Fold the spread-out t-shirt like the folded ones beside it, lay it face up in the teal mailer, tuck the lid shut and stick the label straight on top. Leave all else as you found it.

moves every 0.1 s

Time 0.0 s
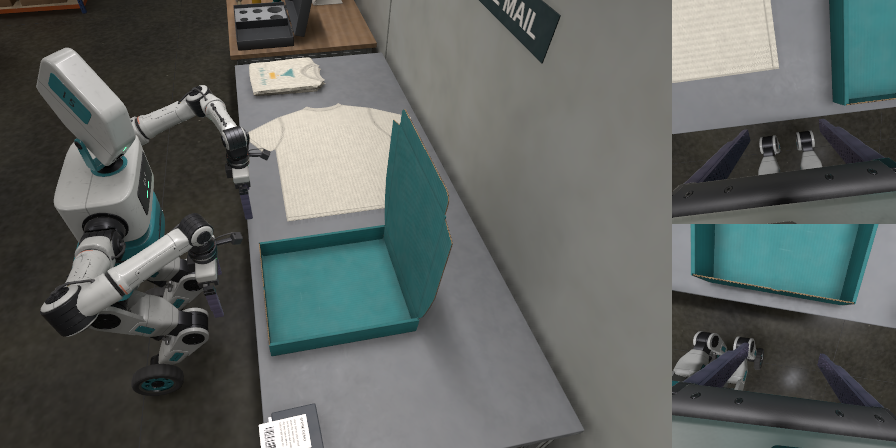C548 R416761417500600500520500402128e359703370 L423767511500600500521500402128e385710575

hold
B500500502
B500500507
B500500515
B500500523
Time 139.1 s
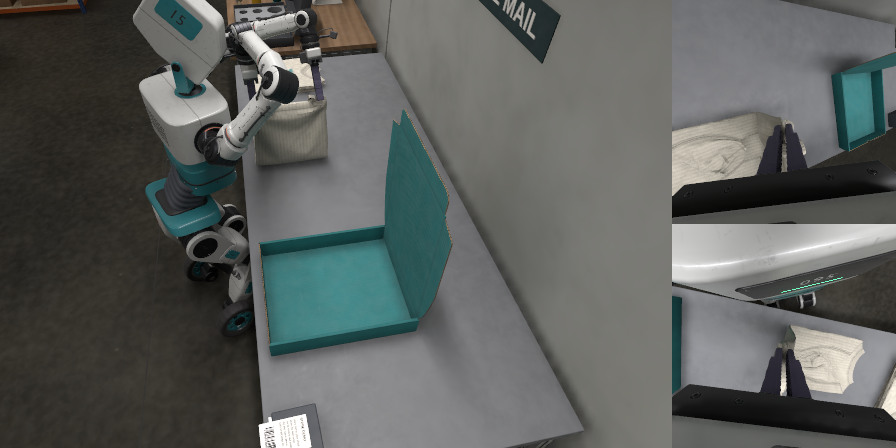C548 R425724586500600500476500597008e459661519 L483724600517590460515458411008e405691647

R500500498500501500500 L500500497
L501500498500501500500
hold
hold
hold
L500500500
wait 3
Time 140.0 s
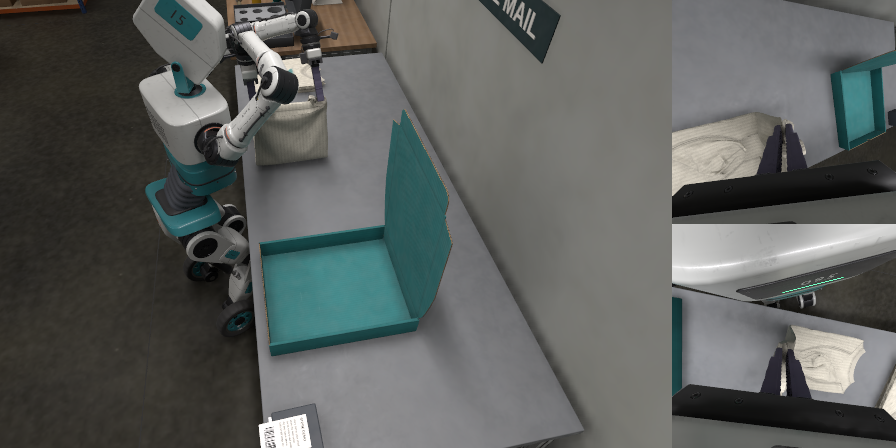C548 R425724586500600500476500597008e458661519 L484724599517590460514458410008e405691646

hold
R499500505 L499500505
R498501510 L498500510501500500500
R497502516 L496501516
R496502521 L495503520502500500500
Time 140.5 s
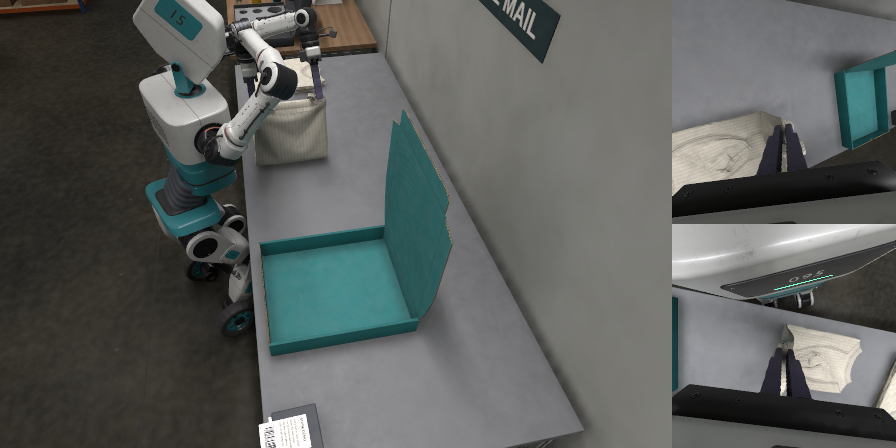C548 R424724591500600500476500597008e458660523 L482724604517591462514459410008e404691648

R495504525 L494504525502500501500
R495506527 L494505527502500501500
R495507528 L494507527503500501500
R494509527501501501500 L494509526503500501500
R494512525502501501500 L494512525503500501500
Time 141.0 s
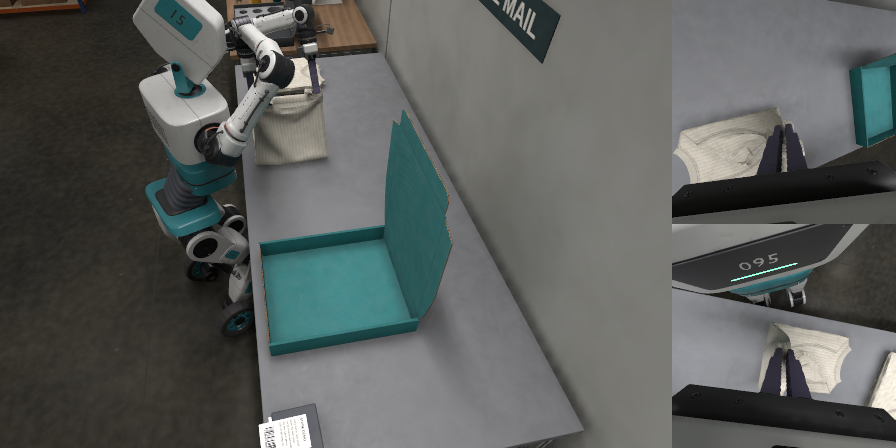C548 R421728606500600500477500597008e455660537 L479728618515593466515464408008e401693657

R495515525 L494516525503500500500e491504518
R495518524502500500500 L495518524503500500500
R494520523 L495519524503499501500
R495520523502500500500 L495520523503499501500
R495520523502500501500 L495520522502500501500
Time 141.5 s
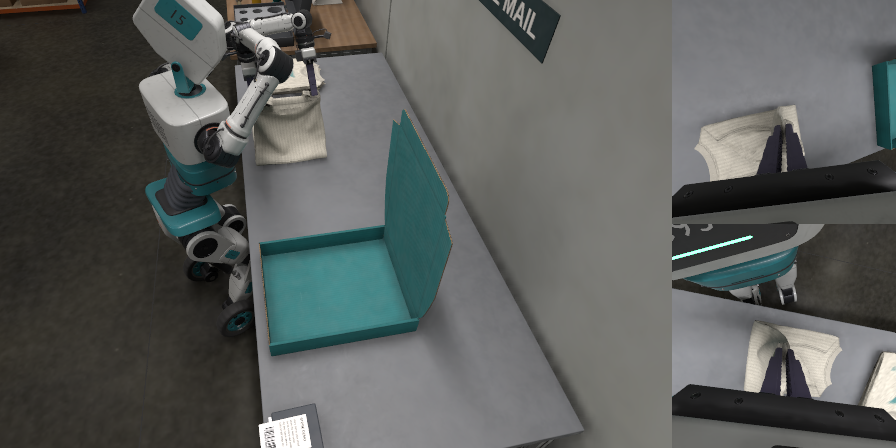C548 R418739619499600502477497597008e453663550 L476739632515595471516469406008e397697666

R495520522502500501500 L495520522502500501500
R495520521503500500500 L495521522503500501500
R495520522503500500500 L495520522503500500500
R495520522 L495521521502500500500
R495521521502500500500 L495521521502500501500e492508510
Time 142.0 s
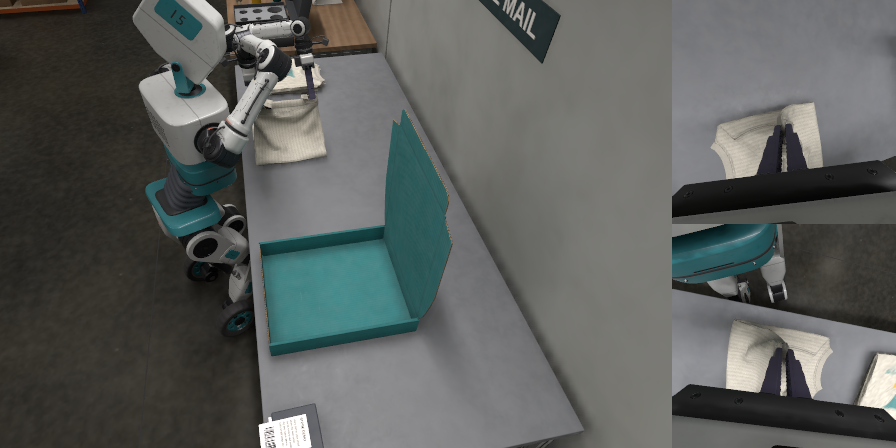C548 R416750631499600506477494597008e451668561 L474751644514596475516473405008e393703673

R496522520 L495522520502500501500e492506509
R496522519503500501500 L496522519502500500500
R496522519 L496522520502499500500
R496522519502500500500 L496523519502500501500
R495523519503500500500 L496523519502500501500
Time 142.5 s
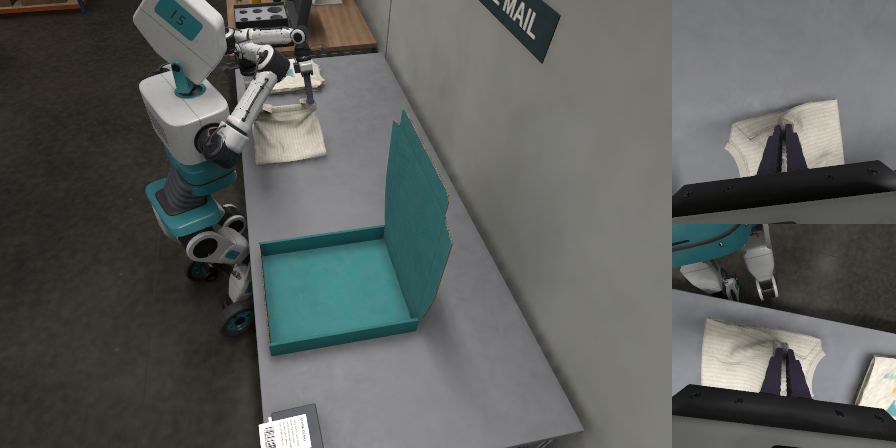C548 R413763642498600509477491597008e448675571 L471763655513597479517477404008e389708677

R496524518503500501500 L496523518502500500500
R496523518503500501500 L496524518
R496524517 L496525518502499500500
R496524517502500500500e500521515 L496525517
R497525516503500500500e507528513 L496525515
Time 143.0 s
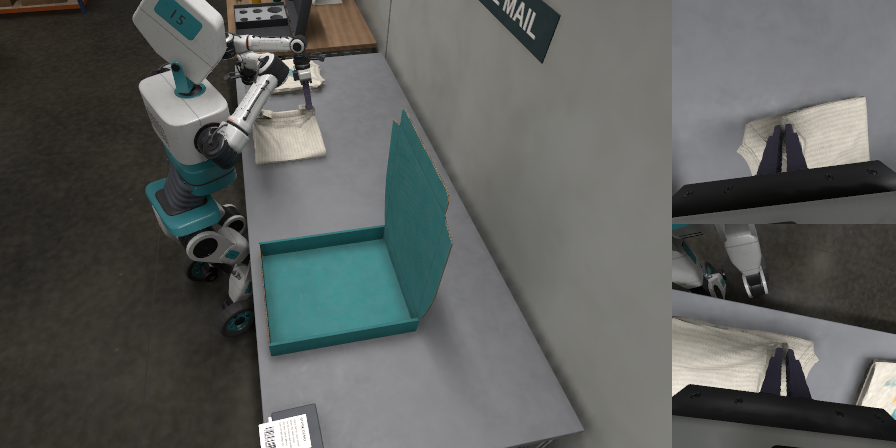C548 R411776652497599513477487596008e446685579 L469777664513597481518479404008e386714681

R497525515503500501500e508531511 L497525514
R497523513503500501500e507529509 L497523513
R497520510e505525507 L498520511
R498515507502500500500e503518505 L498515507
R499511505e502513503 L499511505
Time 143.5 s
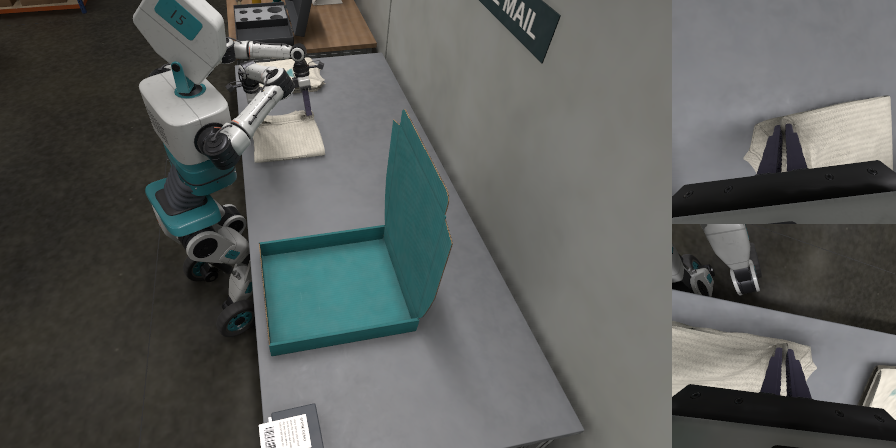C548 R410787657496599516477483596008e449699584 L468788670513597481518479404008e384720683

R499505503e501506501
R500502501501501500500e501502500
R500500500 L500500500
hold
hold
L499500502501500500500
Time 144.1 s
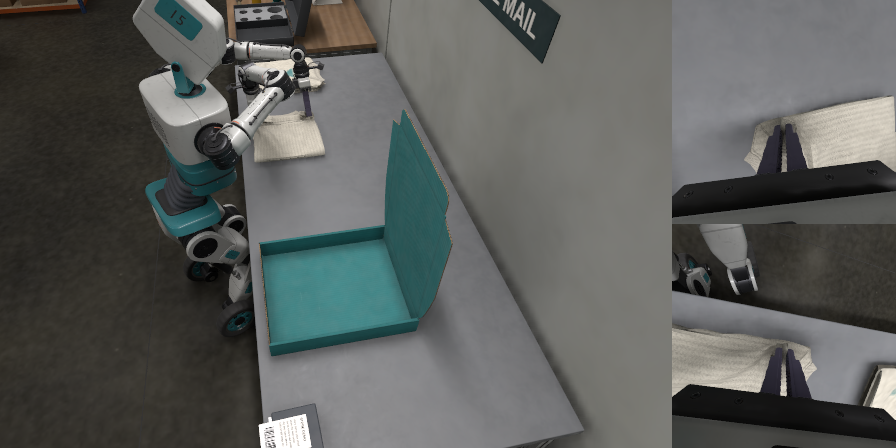C548 R410788658496598517478482596008e450701584 L468788670513597481518479404008e384721683

L499500505
L499500508501500501500
L498501510501500501500
L498501510502500500500
L497501511502500500500
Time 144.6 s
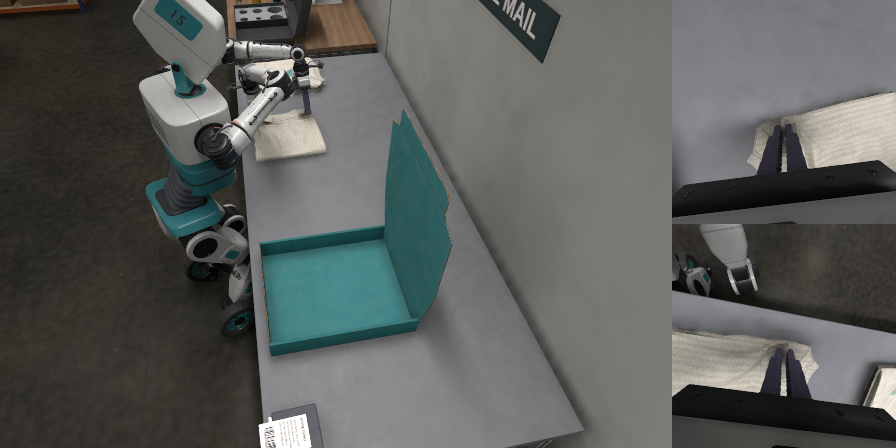C548 R410788658496598517478482596008e450701584 L467789674512598483518481403008e383721683

L498501509502500500500
L499501506
hold
L500500501
hold
hold
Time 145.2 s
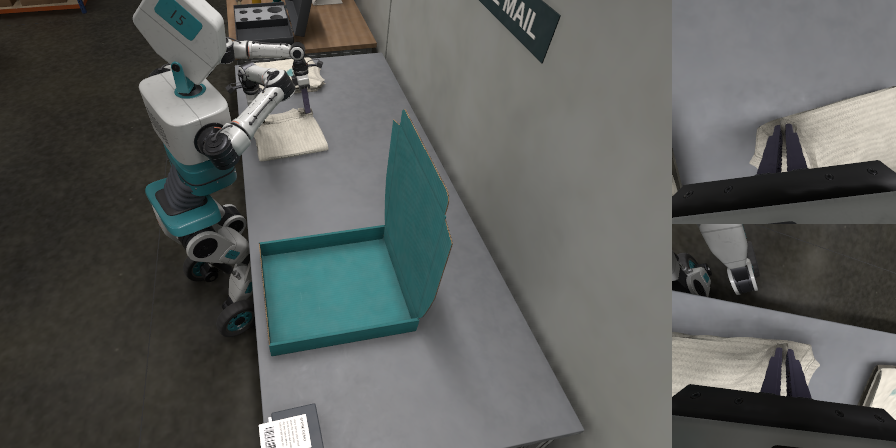C548 R410788658496598517478482596008e450701584 L466789677512598485518483403008e383721684

R500501501500500500512 L500500501500500500512
R500501501500500500524 L500501501500500500524
R500501502 L500501502
R500502503e501507501 L500501503
R499502503e502509501 L499501503e500496500
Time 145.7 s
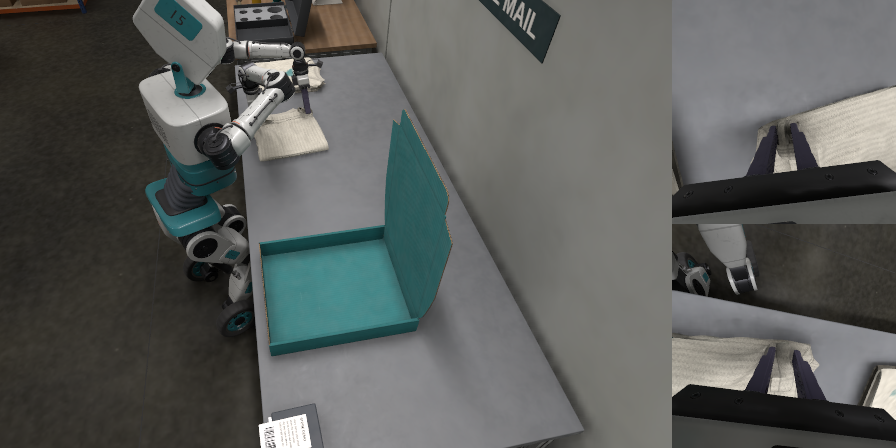C548 R410789659496598517478482596032e450702585 L466789678512598485518483403032e383721684

R499501503501500500500e504508499 L499501502
R499500503502500500500 L500500503
R499500503502500501500 L499501503
L499501502
R500501501501500500500
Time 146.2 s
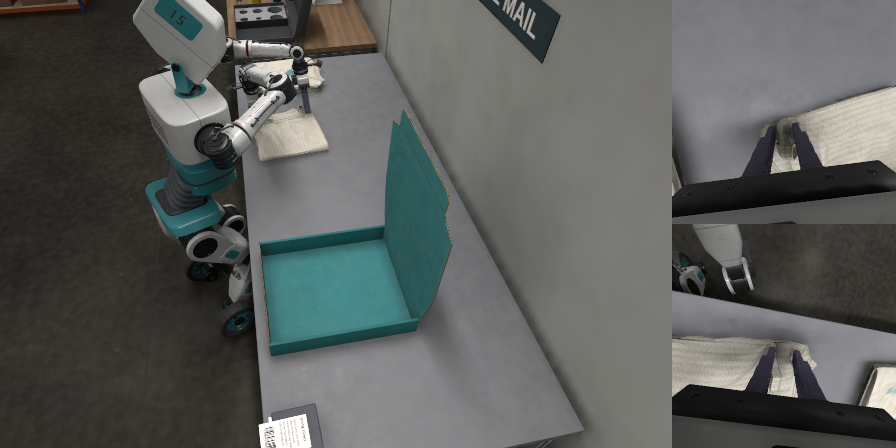C548 R409789660495598520478480595032e451705585 L466789679512598485518483403032e383720684

L500500501
R500500501
hold
hold
hold
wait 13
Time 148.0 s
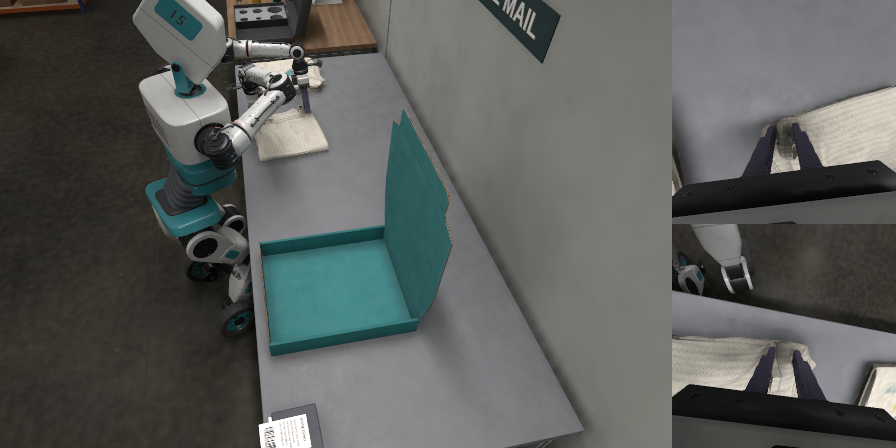C548 R409789660496598520478479595032e451705585 L466789680512598485518483403032e383720684

R499501504502500500500 L499500503501500501500
R498501508503500501500 L498500507503500501500
R497501513504500501500 L496501512505499501500
R497501517506500501500 L495501516507499501500
R496502519507500502500 L494500518508500501500
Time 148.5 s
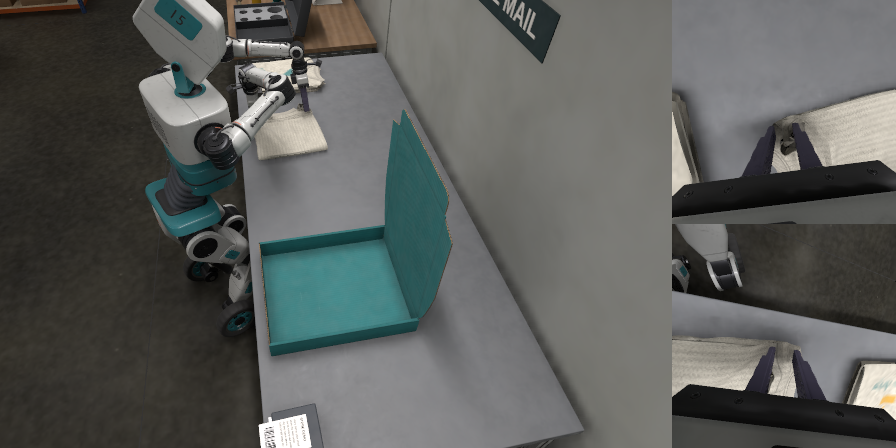C548 R408790667494596528478472593032e450706586 L464790685511599493519492402032e382719684

R496501519508500502500 L494500518509499501500
R497501517509500502500 L495500516509499501500
R497500514509500502500 L495500513509499501500
R498498509507500501500 L496498509507499501500
R499495505505500501500 L497495506505500500500
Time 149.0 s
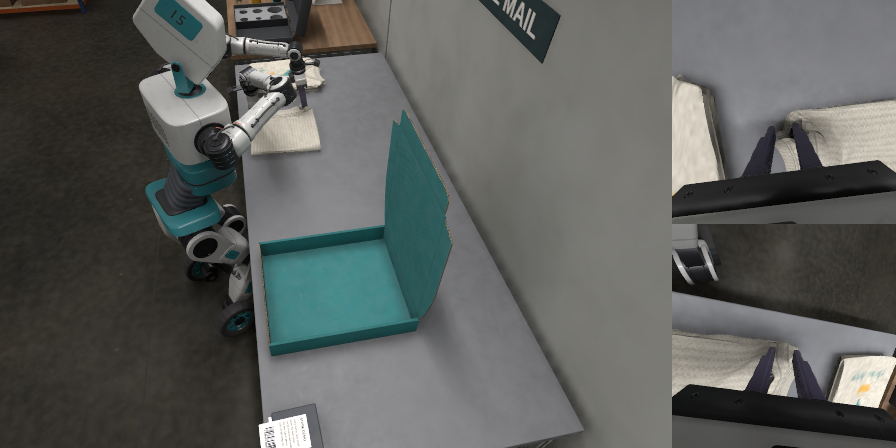C548 R406789674491591541479458589032e451707585 L461789692509599509520507402032e380717685

R500489503503500501500 L498488504503500499500
R500483502502500501500 L499483503502499499500
R500482501502500500500 L499481502502500499500
R500482501502500500518 L499482501502500499518
R501485500499500500500 L500485499e500490499
